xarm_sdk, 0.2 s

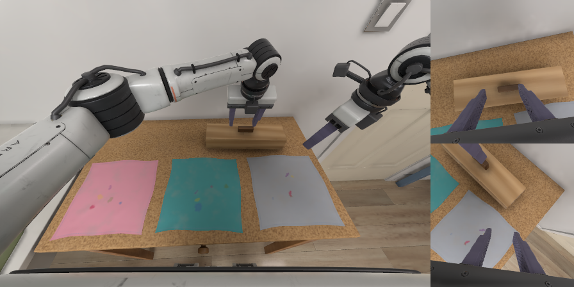R 459 -310 938, 18 11 -98, 57 -82 1, 49. L 565 -102 918, 31 -2 -95, -2 -100 1, 73. Base. Head 0 50. Camera 147 0 1296, 64 0 -77, 0 -100 0
right.set_servo_cartesian([459.1, -310.1, 938.2, 179.6, -12.0, 34.5])
right.set_gripper_position(328)
left.set_servo_cartesian([565.2, -101.7, 917.7, 179.4, -18.1, -1.1])
left.set_gripper_position(488)
base.move(0.0, 0.0, 0.0)
head.move(0.0, 50.1)

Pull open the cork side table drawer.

right.set_servo_cartesian([459.1, -310.2, 938.2, 179.5, -12.0, 34.5])
left.set_servo_cartesian([549.8, -71.4, 921.2, 179.6, -17.2, -0.6])
base.move(-0.1, 0.0, 0.0)
head.move(0.1, 50.0)
